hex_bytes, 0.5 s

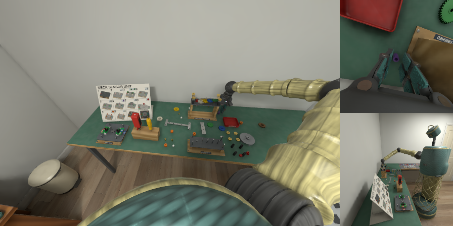R 426 680 727, -8 100 0, -99 -8 12, 26. Base. Head -24 44. Camera 726, -1 70 72, 100 2 0

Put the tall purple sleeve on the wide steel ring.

80D7F48BF800800800C3B800800800800800
